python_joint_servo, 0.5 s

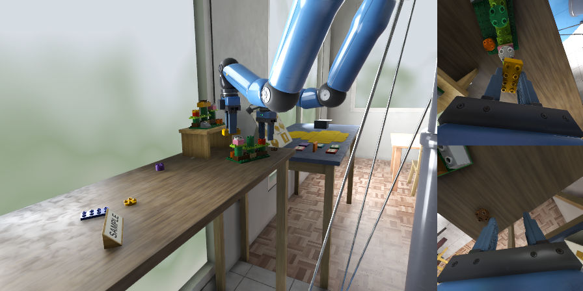R joints 12 19 82 0 -101 98, 541 -310 962, 0 0 -100, 94 -34 0, 50. L joints -27 24 89 0 -113 81, 517 -5 1044, 0 1 -100, -81 59 0, 30. Torso joints 828. Base. Camera -88 787 1198, 63 -75 -21, -77 -64 -4
right.servo_j([0.205, 0.326, 1.440, 0.002, -1.765, 1.718])
right.gripper.move(0.050)
left.servo_j([-0.472, 0.425, 1.548, -0.007, -1.976, 1.414])
left.gripper.move(0.030)
torso.move(0.828)
base.move(0.000, 0.000, 0.000)

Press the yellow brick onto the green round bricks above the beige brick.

left.servo_j([-0.634, 0.489, 1.427, 0.000, -1.915, 1.911])
left.gripper.move(0.000)
